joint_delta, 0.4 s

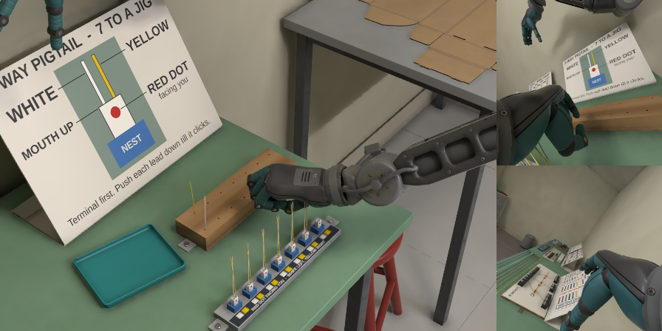R joints 8 7 -26 129 -8 -75 19, 518 -79 404, 41 8 -91, 90 15 41, 96, tips 15 -12 123, 21 106 124, 4 106 125, -13 107 122. L joints -28 41 -39 102 -20 12 39, 227 87 59, 20 -47 -86, -63 61 -48, 6, tips 18 -32 107, 18 -62 108, 6 -43 74, -10 -40 66. Torso joints 545. Base. Camera 830 818 941, -47 -61 -64, -79 62 -1

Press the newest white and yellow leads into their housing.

R500500501502501497499500t500500500 L520510470480498467520501t500500500i500500500m500500500r500499499 T499
